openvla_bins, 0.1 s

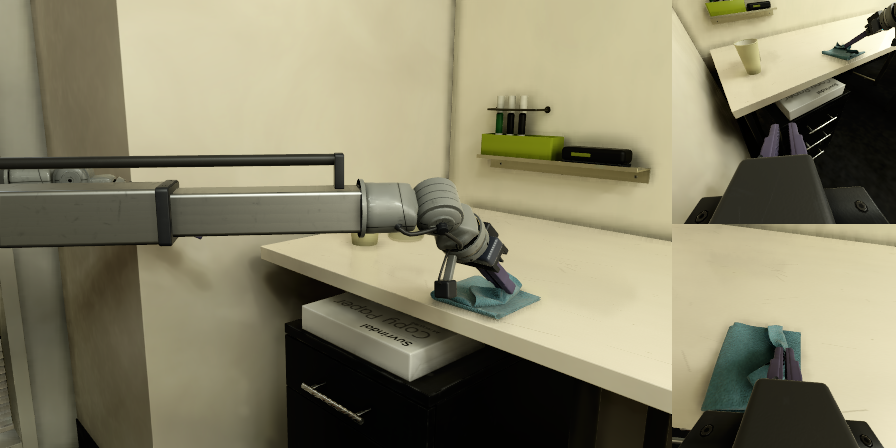R 269 97 914, 57 51 65, 68 16 -72, 3. L -267 14 1107, 87 41 29, 21 21 -95, 13. Camera 1068, 0 -98 -22

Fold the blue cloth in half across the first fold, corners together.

128 129 128 128 128 128 43 128 128 128 128 128 128 42
